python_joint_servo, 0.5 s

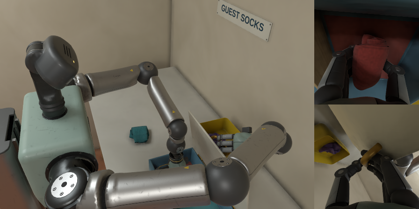R joints 107 27 -119 68 -40 69 -10, 608 -57 301, -33 72 -61, -88 0 47, 2, tips 0 -12 145, 23 -4 143, 0 8 146, -23 6 146. L joints 92 14 -117 101 -63 -7 85, 473 40 32, 6 0 -100, 0 100 0, 22, tips 0 26 145, 23 -14 147, 0 -14 147, -23 -13 147. Torso joints 759. Base. Camera 135 -660 1017, 27 77 -58, 94 -34 -1
right.servo_j([1.873, 0.468, -2.080, 1.183, -0.690, 1.212, -0.169])
right.gripper.move(0.002)
right.move_thumb(0.000, -0.012, 0.145)
right.move_index(0.023, -0.004, 0.143)
right.move_middle(0.000, 0.008, 0.146)
right.move_ring(-0.023, 0.006, 0.146)
left.servo_j([1.602, 0.239, -2.040, 1.755, -1.102, -0.115, 1.492])
left.gripper.move(0.022)
left.move_thumb(0.000, 0.026, 0.145)
left.move_index(0.023, -0.014, 0.147)
left.move_middle(0.000, -0.014, 0.147)
left.move_ring(-0.023, -0.013, 0.147)
torso.move(0.759)
base.move(0.000, 0.000, 0.000)

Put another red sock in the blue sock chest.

right.servo_j([1.881, 0.471, -2.083, 1.187, -0.692, 1.211, -0.170])
right.gripper.move(0.000)
right.move_thumb(0.000, 0.004, 0.136)
right.move_index(0.023, -0.002, 0.144)
right.move_middle(0.000, 0.005, 0.145)
right.move_ring(-0.023, 0.006, 0.147)
left.servo_j([1.604, 0.240, -2.038, 1.759, -1.105, -0.115, 1.496])
left.gripper.move(0.124)
left.move_thumb(0.000, 0.075, 0.145)
left.move_index(0.023, -0.072, 0.147)
left.move_middle(0.000, -0.069, 0.148)
left.move_ring(-0.023, -0.073, 0.147)
